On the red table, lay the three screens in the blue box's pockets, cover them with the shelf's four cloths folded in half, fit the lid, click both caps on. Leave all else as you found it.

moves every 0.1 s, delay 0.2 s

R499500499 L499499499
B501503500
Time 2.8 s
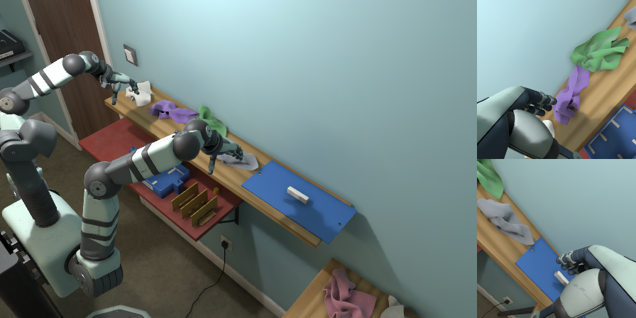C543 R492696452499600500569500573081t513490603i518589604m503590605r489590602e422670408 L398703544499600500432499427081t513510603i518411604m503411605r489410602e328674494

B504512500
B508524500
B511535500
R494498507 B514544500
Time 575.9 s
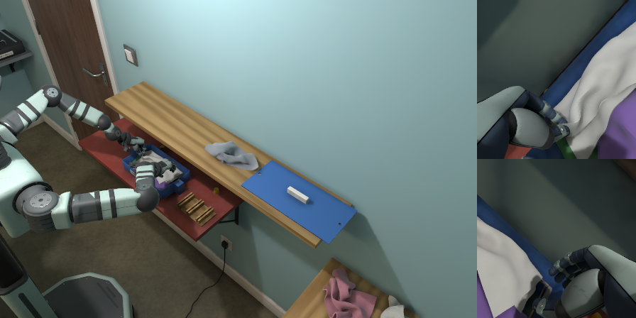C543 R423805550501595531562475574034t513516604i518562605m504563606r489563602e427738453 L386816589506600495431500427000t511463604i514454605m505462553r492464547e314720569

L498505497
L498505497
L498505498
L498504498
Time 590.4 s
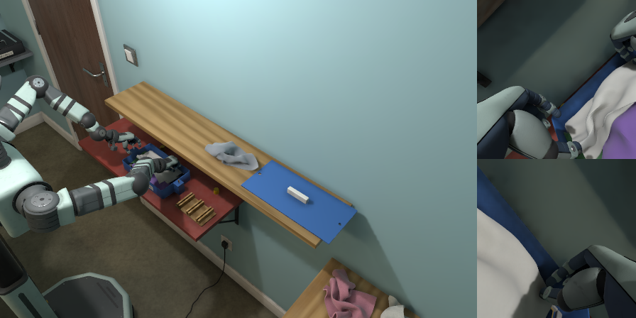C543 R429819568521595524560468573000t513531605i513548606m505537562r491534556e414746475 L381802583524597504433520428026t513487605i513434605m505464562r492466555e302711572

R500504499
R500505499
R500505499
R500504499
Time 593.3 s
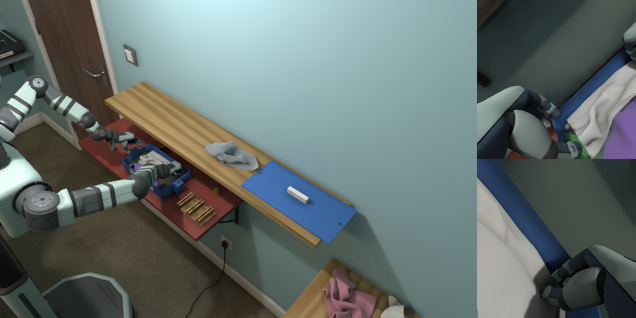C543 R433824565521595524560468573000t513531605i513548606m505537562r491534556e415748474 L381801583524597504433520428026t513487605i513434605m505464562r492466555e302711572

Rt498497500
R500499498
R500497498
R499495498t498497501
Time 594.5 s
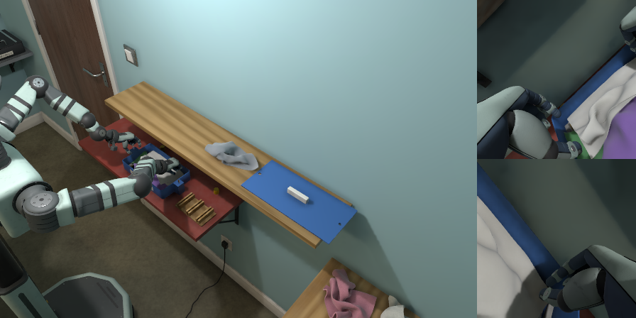C543 R430817562517596521562473574000t512530605i513548606m505537562r491534556e418743471 L381802583524597504433520428026t513487605i513434605m505464562r492466555e302711572

R491490492495500504500
R491490492496500504500
R491493492
R490495491498500501500e502501497
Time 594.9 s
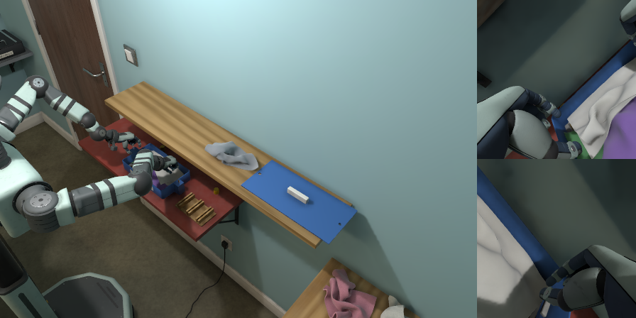C543 R427812559511598514563482575000t512531605i513548606m505537562r491534556e419740471 L381802583524597504433520428026t513487605i513434605m505464562r492466555e302711572

R489497490499500501500
R488499490
R489499491
R490499492
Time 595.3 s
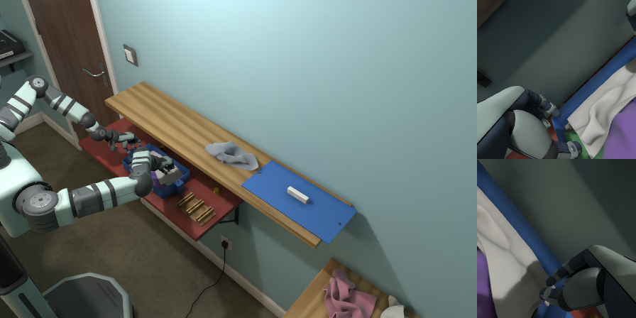C543 R422811556509599512563485576000t512531605i513548606m505537562r491534556e420739469 L381801583524597504433520428026t513487605i513434605m505464562r492466555e302711572

R492499493
R494499495
R496499497
R498500498
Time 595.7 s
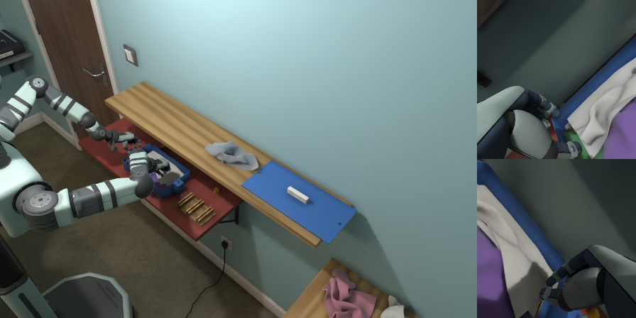C543 R419810553509599512563485576000t512531605i513548606m505537562r491534556e421739468 L381802583524597504433520428026t513487605i513434605m505464562r492466555e302711572

R499500498
hold
hold
hold
R499498498t501497500i500503500 L499499498t500496500i500503500
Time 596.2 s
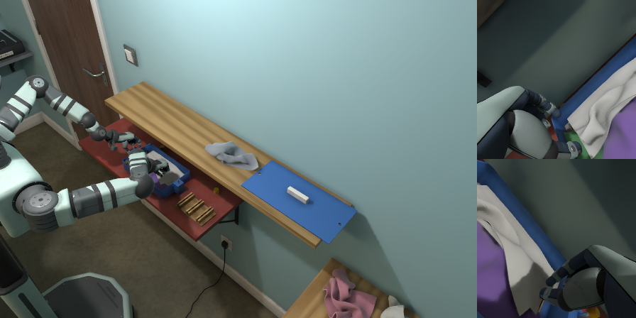C543 R418811552509599512564485576000t512531605i513548606m505537562r491534556e421739467 L381802583524597504433520428026t513487605i513434605m505464562r492466555e302711572

R498498497t500494500i499506500 L497498497t500495500i500505500
R496496493501500501500t500491500i499509500 L494496494501501500500t500495500
R494495488503500503500t500489500i499511500 L491494490501502499500t500496500i500504500
R490492481505500504500t500488500i500512500 L486492485501503499500t500486497i501513497m500500498r500500498
R487490476506499505500t500488500i500512500 L481491480501504499500t500499500i500501500m499500500r500500501
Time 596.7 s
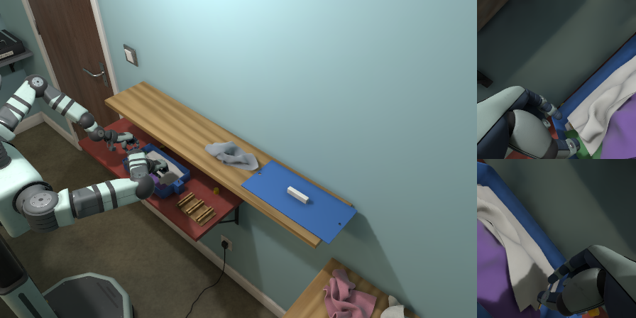C543 R417810550508599513564485576009t512524605i513554606m505537562r491534556e421739466 L380801581524597504433520429019t513483605i513439605m505464562r492466555e301710572

R485488473507499505500t500488500i500512500e512501470 L478489477501504499500r500500501
R484488471507499506500t500490500i500509500e510503467 L477488476502505499500m500500501r500500501
R485489472507500507500 L479487477502506499500
R487490474507500507500 L482485479503507500500
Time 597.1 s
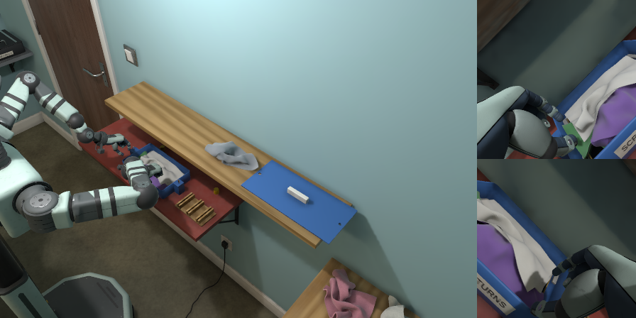C543 R411805540501597523564482575030t512510605i513569606m505537562r491534556e426738455 L372797572526596504429523433014t513479604i513442605m505464562r492466556e295707573

R489492476508499509500 L485484481504508502500
R492492478508498510500 L488482483505509504500
R494493479508499511500 L493479484507511506500
R495494481509499513500 L496478486508512507500e498479490
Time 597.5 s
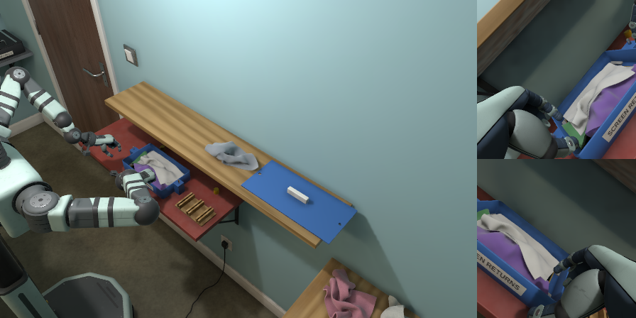C543 R406801530489594534566482573037t512505605i513573606m505537562r491534556e430739440 L364790564526596506422525443016t513481605i513440605m505464562r492466556e287702572

R496494483509498513500 L496478487508512507500
R496494483509498512500 L495478487508512507500
R495494483509499512500 L496477487508512507500
R495495483509499513500 L496477487508512507500
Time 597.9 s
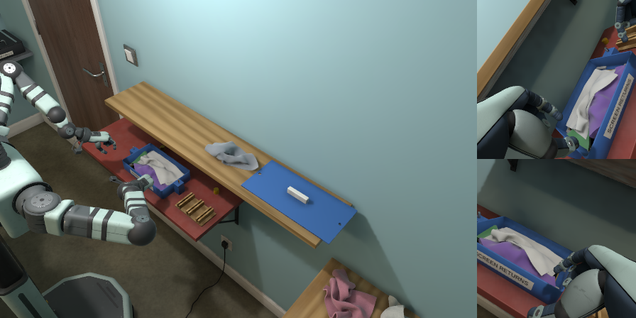C543 R404798522472585545567484572037t512505605i513573606m505537562r491534556e430740422 L362780558518597514411522461016t513481605i513440605m505464562r492466556e285693568

R496495483509499513500 L496477488508513507500
R496495483509499512500 L496478489508512507500
R496496485509499512500 L499478491508512507500
R497496486509499513500 L503478493508513507500
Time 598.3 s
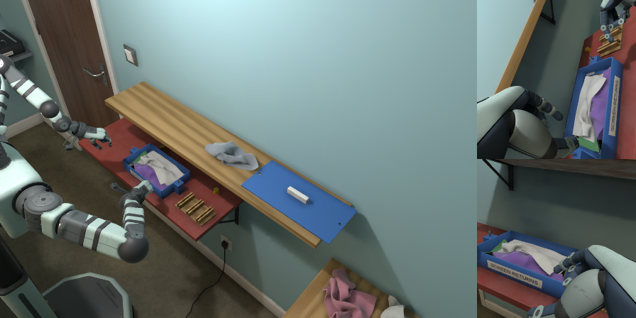C543 R402795515456571555569488571037t512505605i513573606m505537562r491534556e427741409 L361771553511597523403516481016t513481605i513440605m505464562r492466556e283683561

R498497488509500513500 L507478497508513507500
R499498490509500512500 L511478501508512507500
R499498490509500512500 L513478504508512507500
R500498491510501512500 L514478504508512506500
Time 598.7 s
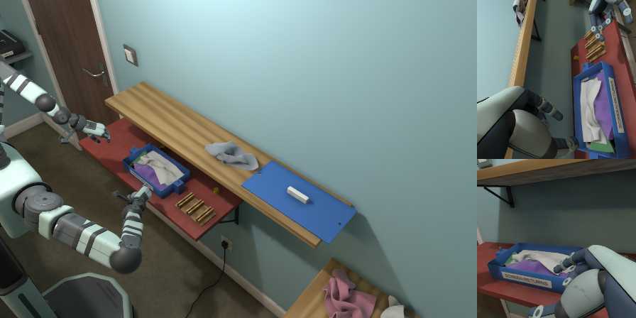C543 R400794510444554563570492571037t512505605i513573606m505537562r491534556e423742400 L363761551506594533400506501016t513481605i513440605m505464562r492466556e282676555

R499498491510501512500 L514479504508512506500
R499499491509500512500 L515479505509513507500
R499499492509500512500 L515479505509513507500
R499499492509500512500 L514479505508512506500
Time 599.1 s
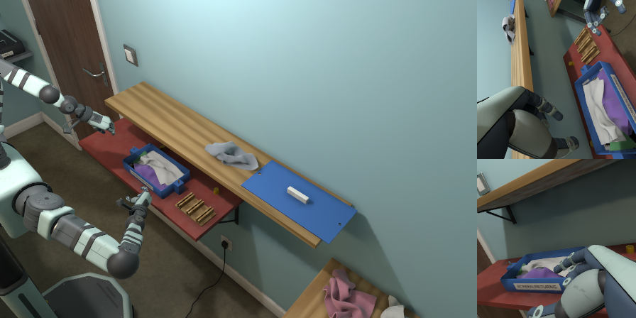C543 R400792506436533569572495569037t512505605i513573606m505537562r491534556e422743397 L370752554504590544402494520016t513481605i513440605m505464562r492466556e284672550

R498498493509500511500 L513480505507511506500
R498498494508501510500e497512501 L512482504507510506500
R498499495506501508500 L509485503506508504500
R498499495505500506500 L505489502504506503500
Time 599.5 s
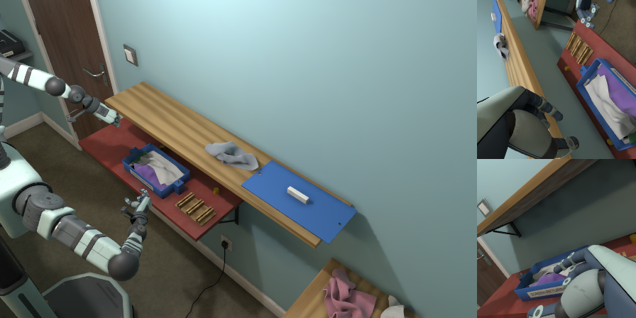C543 R400791503432512572573498569037t512505605i513573606m505537562r491534556e421746397 L376743557503585553409481536016t513481605i513440605m505464562r492466556e288669545

R498499498503500503500 L502494502502504502500
R498499500501500502500
L499499501
R499499500
